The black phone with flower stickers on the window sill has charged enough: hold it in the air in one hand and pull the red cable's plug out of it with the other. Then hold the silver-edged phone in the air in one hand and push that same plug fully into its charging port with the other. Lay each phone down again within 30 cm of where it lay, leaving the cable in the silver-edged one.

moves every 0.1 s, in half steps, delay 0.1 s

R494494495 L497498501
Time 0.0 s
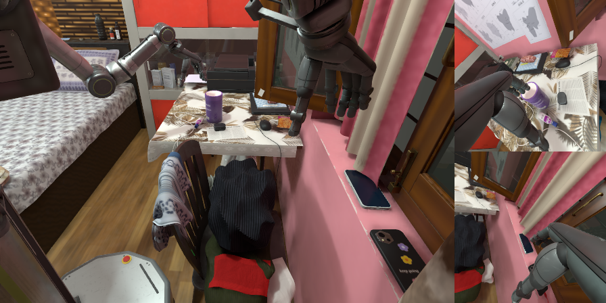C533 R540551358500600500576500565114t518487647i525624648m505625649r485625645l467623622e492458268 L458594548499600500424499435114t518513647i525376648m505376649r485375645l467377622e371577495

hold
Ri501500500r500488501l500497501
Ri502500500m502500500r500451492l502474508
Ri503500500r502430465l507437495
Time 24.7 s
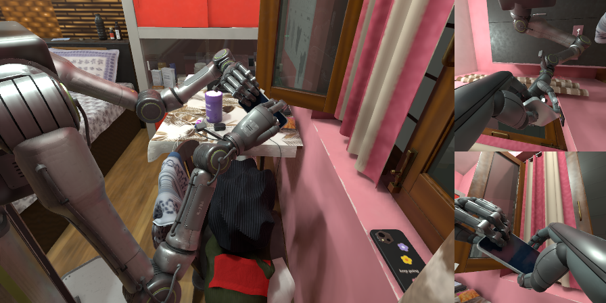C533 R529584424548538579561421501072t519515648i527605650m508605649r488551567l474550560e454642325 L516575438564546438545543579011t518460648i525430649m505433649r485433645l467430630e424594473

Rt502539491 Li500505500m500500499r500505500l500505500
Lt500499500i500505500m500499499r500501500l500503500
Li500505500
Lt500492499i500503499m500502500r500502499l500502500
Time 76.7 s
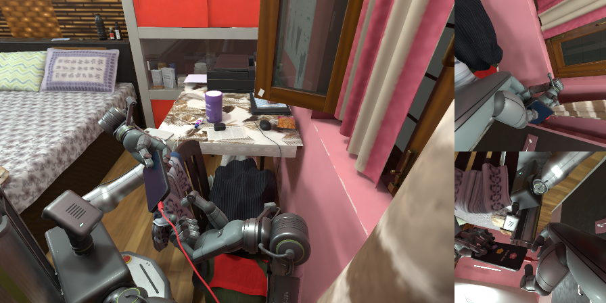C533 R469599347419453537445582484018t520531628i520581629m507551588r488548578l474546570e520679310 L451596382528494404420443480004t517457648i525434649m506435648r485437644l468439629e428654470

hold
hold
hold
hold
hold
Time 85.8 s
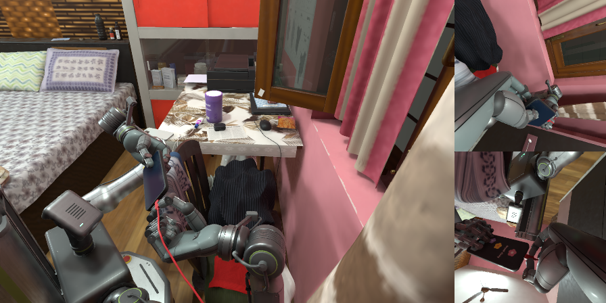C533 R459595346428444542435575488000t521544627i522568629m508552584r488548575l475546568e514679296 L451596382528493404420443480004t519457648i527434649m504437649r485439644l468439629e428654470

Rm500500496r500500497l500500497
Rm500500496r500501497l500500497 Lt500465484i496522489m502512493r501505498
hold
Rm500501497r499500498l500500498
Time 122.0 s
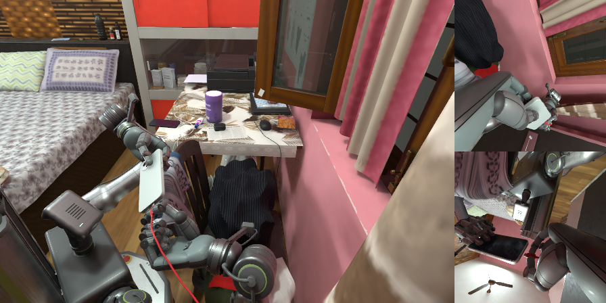C533 R457595344434439544432573501000t521547627i523570629m507553575r488551567l474549561e497676275 L451595381527494404422440482005t519459648i525435650m505438649r485442644l468439630e427652470

Lt504479493
hold
hold
R496500500502502501500
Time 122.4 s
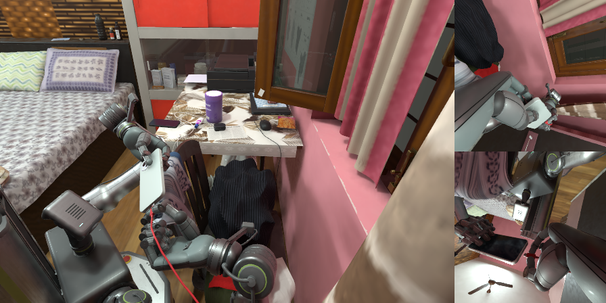C533 R457595344434439544432573501000t521547627i523570629m507553575r488551567l474549561e497676275 L451595382527494404422440482005t519459648i527435649m505438649r485442644l468439630e427652471

R495498502501502503500e426460450
R491496505501502503500e435462458
Re472484483
R496496505502500501500
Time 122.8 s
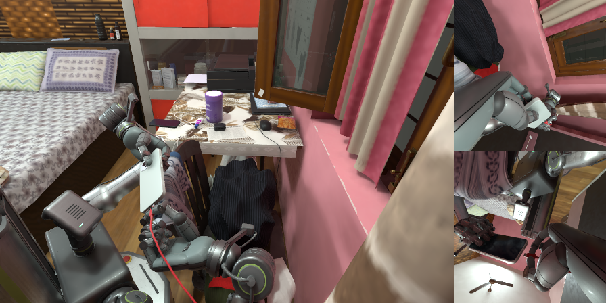C533 R456595344435438544431573502000t521547627i523570629m507553575r488551567l474549561e489671269 L451595382527494404422440482005t519460648i527435649m505438649r485442644l468439630e427652471

hold
hold
R497496503
hold
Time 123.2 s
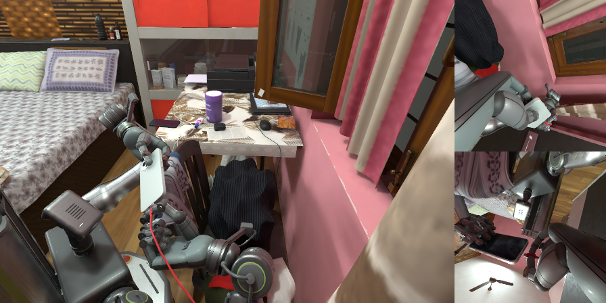C533 R456595344436437544431572502000t521547627i523570629m507553575r488551567l474549561e488671269 L451595382527494404422440482005t519460648i527435649m505438649r485442644l468439630e427652471

hold
hold
hold
hold
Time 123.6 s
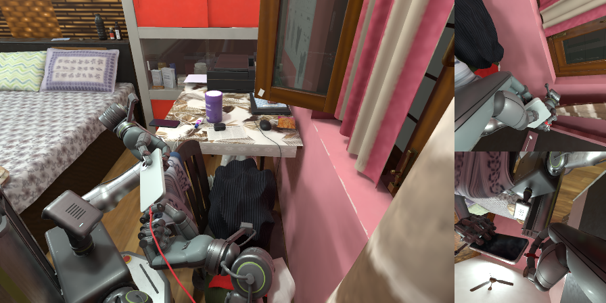C533 R456595345436437544431572503000t521547627i523570629m507553575r488551567l474549561e488671269 L451595382527494404422440482005t519460648i527435649m505438649r485442644l468439630e427652471

hold
hold
hold
hold
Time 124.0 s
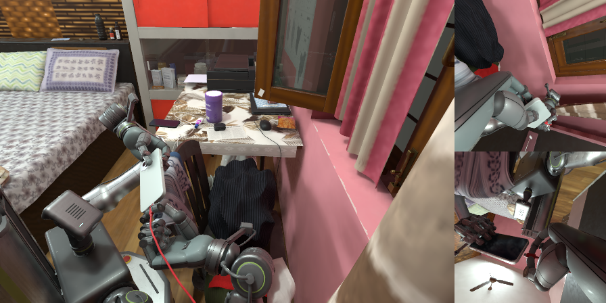C533 R456595345436437544431572503000t521547627i523570629m507553575r488551567l474549561e488671269 L451595382527494404422440482005t519460648i527435649m505438649r485442644l468439630e427652471

hold
hold
hold
hold
hold
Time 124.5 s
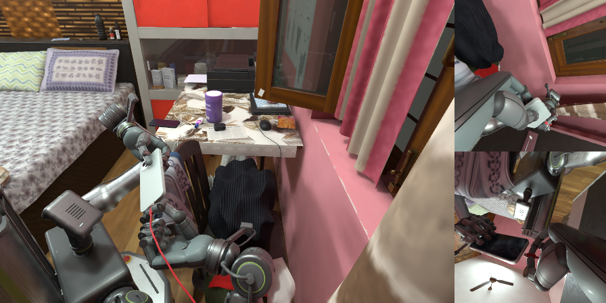C533 R456595345436437544431572503000t521547627i523570629m507553575r488551567l474549561e488671269 L451595382527494404422440482005t519460648i527435649m505438649r485442644l468439630e427652471

hold
hold
Lt503478492m500504498
hold
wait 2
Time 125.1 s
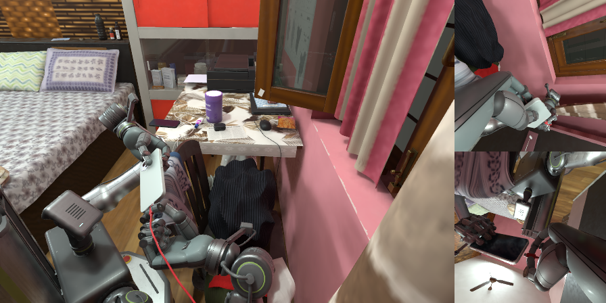C533 R456595345436437544431572503000t521547627i523570629m507553575r488551567l474549561e488671269 L451595382527494404422440482005t519459648i527435649m504438649r485441644l468439630e427652471

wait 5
R499496497e535522520 L497496501
R501494498499500497500e567538545 L499494502499500497500
R504490500497500497500e586544567 L501490503497500497500
R505486502498498495500e585534575 L502488505496500494500
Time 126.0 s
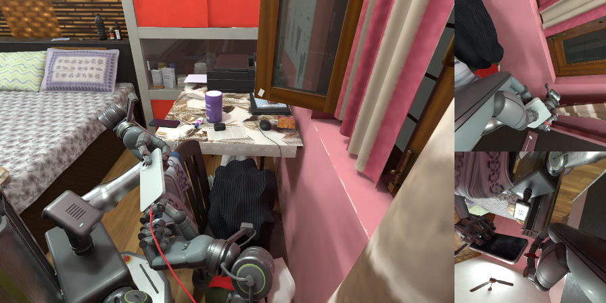C533 R456595344435438544431573502000t521547627i523570629m507553575r488551567l474549561e492673271 L451595382527494404422441482005t519459648i527435649m504438649r485441644l468439630e427652471

R505484504e569520570 L502488505496498494500
R506484507 L504488506496498494500
R506484507 L504488506496498494500
R506484507501500498500 L504488506496498494500
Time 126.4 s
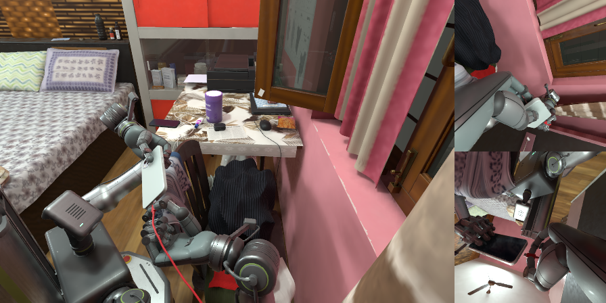C533 R458593345434439544433574501000t521547627i523570629m507553575r488551567l474549561e504678282 L452593383527492404420443482005t519459648i527435649m504438649r485441644l468439630e427653471

R506486507 L502488505496498494500
R506486507501500498500 L502488505496500494500
R504490506503500499500 L503488503496500494500
R504490506 L503490503495500496500
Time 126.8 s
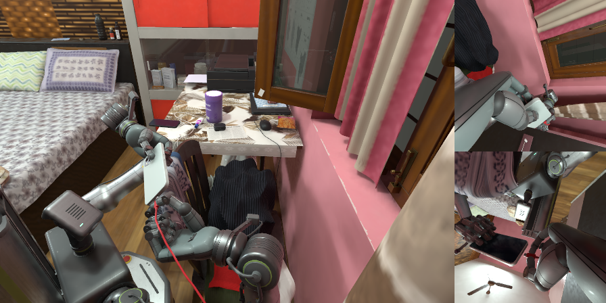C533 R459591346433440544433575501000t521547627i523570629m507553575r488551567l474549561e509678289 L453591383527489404418445483005t519459648i527435649m504438649r485441644l468439630e427653472

hold
R499496502 L497496501i497514494
hold
hold
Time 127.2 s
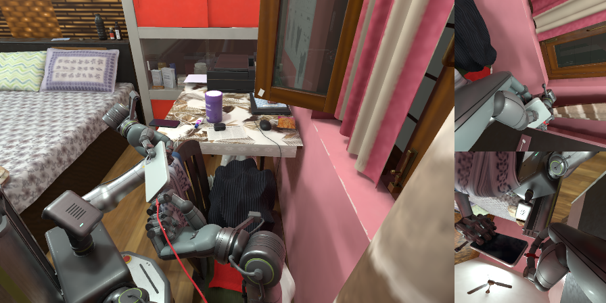C533 R460590346433439543433575502000t521547627i523570629m507553575r488551567l474549561e511678292 L454590384527488405418446483005t518459648i525435649m504438649r485441644l468439630e427654472

hold
hold
hold
hold
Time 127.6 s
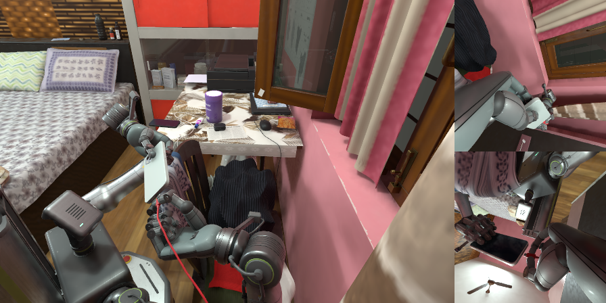C533 R460591346433439543433575502000t521547627i523570629m507553575r488551567l474549561e511678291 L454590384527488405418446484005t518459648i524435649m504438649r485441644l468439630e427654472

hold
hold
hold
hold
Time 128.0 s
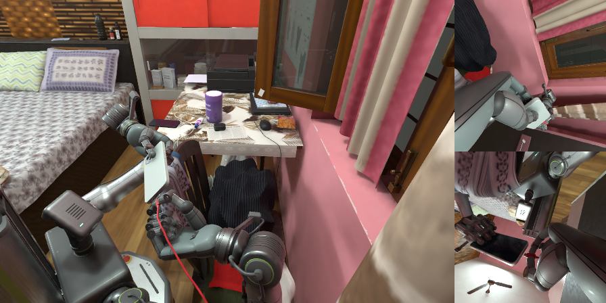C533 R460591346433439543433575502000t521547627i523570629m507553575r488551567l474549561e511678291 L454590384527488405418446484005t518459648i524435649m504438649r485441644l468439630e427654472

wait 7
R493500501501502503500
R488502501501502507500
hold
R490500502
R493498506
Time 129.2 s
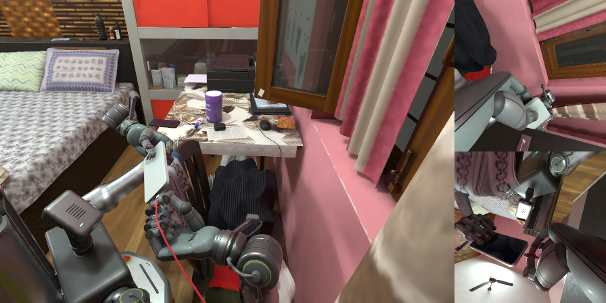C533 R459591346435437543431573503000t521547627i523570629m507553575r488551567l474549561e508678287 L454590384527488405418446484005t518459648i524435649m504438649r485441644l468439630e427654472

R495498506
R495496506 Lt503479493i500515494m501504499
hold
R496498505
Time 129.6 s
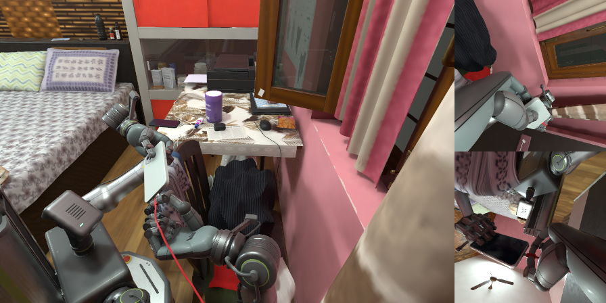C533 R459591347436437543431572503000t521547627i523570629m507553575r488551567l474549561e508678287 L454590384527488405418446484005t518459648i524435649m504438649r485441644l468439630e427654472

R494500504
hold
R494500504498498499500
R494498504496496498500
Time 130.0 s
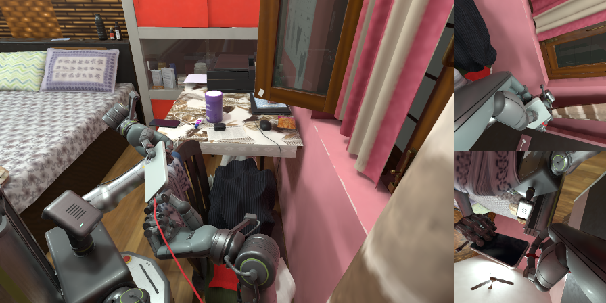C533 R458591347436437543431572503000t521547626i523570629m507553575r488551567l474549561e508678287 L454590384527488405418446484005t518459648i526435649m505438650r485441644l468439630e427654472

R496498505495494498500
R497498503495494498500
hold
hold
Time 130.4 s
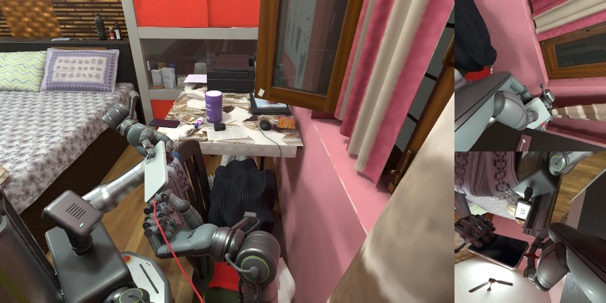C533 R458591348434438543431573500000t520547626i523570629m507553575r488551567l474549561e510679290 L454590384527488405418446484005t518459648i526435649m505438650r485441644l468439630e427654472

hold
hold
hold
hold
